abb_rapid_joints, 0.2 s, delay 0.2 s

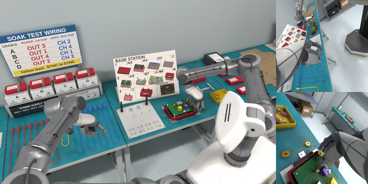R joints 84 67 -91 104 117 -102 -144, 525 -357 55, 0 0 -100, -96 -27 0, 25, tips 15 30 134, 26 71 135, 7 71 135, -11 43 71. L joints 115 91 -104 117 134 -63 -49, 512 322 231, 0 14 -99, -6 99 14, 0, tips 27 -85 102, 31 -119 131, 6 -44 70, -11 -41 63. Torso joints 625. Base. Camera -113 455 998, 65 -40 -65, -54 -84 -1
T_ROB_R: MoveAbsJ [84.1,66.8,-90.9,104.1,117.0,-101.9,-144.4], vmax, fine, tool0;
T_ROB_R: g_MoveTo 25.4;
T_ROB_R: Set_thumb [15.1,29.8,134.3];
T_ROB_R: Set_index [26.0,71.5,135.2];
T_ROB_R: Set_middle [7.0,71.3,135.4];
T_ROB_R: Set_ring [-10.7,43.4,70.9];
T_ROB_L: MoveAbsJ [114.7,91.0,-103.7,117.5,134.0,-63.3,-49.3], vmax, fine, tool0;
T_ROB_L: g_MoveTo 0.0;
T_ROB_L: Set_thumb [27.2,-85.3,102.3];
T_ROB_L: Set_index [31.2,-118.8,130.9];
T_ROB_L: Set_middle [5.6,-43.6,70.3];
T_ROB_L: Set_ring [-10.6,-41.1,63.3];
Set_torso [624.7];
Set_base [0.0,0.0,0.0];

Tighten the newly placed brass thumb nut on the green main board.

T_ROB_R: MoveAbsJ [84.0,66.9,-90.9,104.4,116.9,-101.9,-144.2], vmax, fine, tool0;
T_ROB_R: g_MoveTo 15.7;
T_ROB_R: Set_thumb [16.2,35.2,134.3];
T_ROB_R: Set_index [26.0,68.0,135.2];
T_ROB_R: Set_middle [7.0,65.9,135.4];
T_ROB_R: Set_ring [-11.3,43.4,70.9];
T_ROB_L: Set_thumb [27.3,-85.5,102.6];
T_ROB_L: Set_index [31.2,-119.0,130.9];
T_ROB_L: Set_middle [6.3,-43.3,69.6];
T_ROB_L: Set_ring [-10.5,-40.2,64.1];
